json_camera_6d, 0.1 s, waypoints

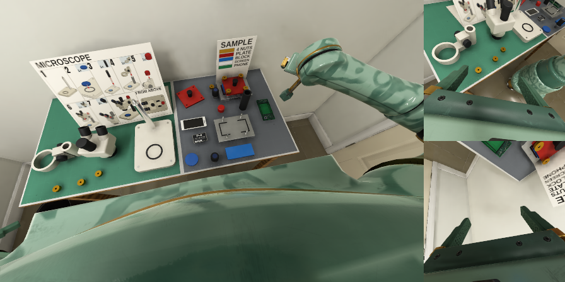R 304 -235 492, 36 -34 87, -87 -45 18, 110. L -609 210 422, 41 -30 86, 83 51 -22, 110. Base. Camera 619, 0 -40 -92
{"right": {"position": [0.304, -0.235, 0.492], "rotation": [-0.329, 0.826, 0.458, -0.874, -0.450, 0.185], "gripper": 0.110}, "left": {"position": [-0.609, 0.210, 0.422], "rotation": [0.376, -0.804, -0.461, 0.830, 0.513, -0.218], "gripper": 0.110}, "base": [0.000, 0.000, 0.000]}

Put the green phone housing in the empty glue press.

{"right": {"position": [0.303, -0.233, 0.498], "rotation": [-0.329, 0.826, 0.457, -0.874, -0.450, 0.185], "gripper": 0.074}, "left": {"position": [-0.609, 0.210, 0.422], "rotation": [0.385, -0.800, -0.461, 0.827, 0.521, -0.212], "gripper": 0.110}, "base": [0.000, 0.000, 0.000]}
